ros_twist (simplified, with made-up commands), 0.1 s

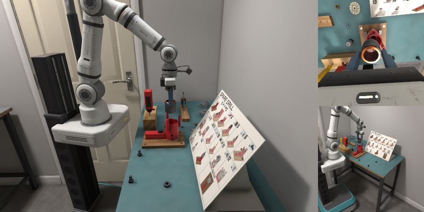R 460 51 216, 0 0 -100, 25 -97 0, 55. Camera 667 -790 564, -28 88 -39, 96 28 -5

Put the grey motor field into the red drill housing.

twist: {linear: {x: 0.009, y: -0.021, z: -0.114}, angular: {x: 0.00, y: 0.00, z: 0.00}}
gripper: {position: 0.042}
